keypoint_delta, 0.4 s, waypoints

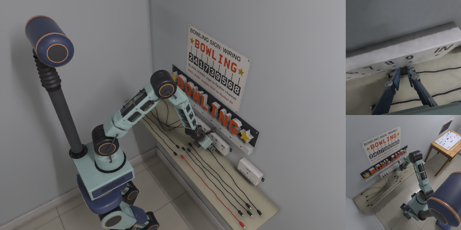R 230 1174 973, 43 85 30, 57 0 -82, 22. Base. Camera 1205, 0 68 73, 100 -1 0

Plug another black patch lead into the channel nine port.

R504503503491506494491506494
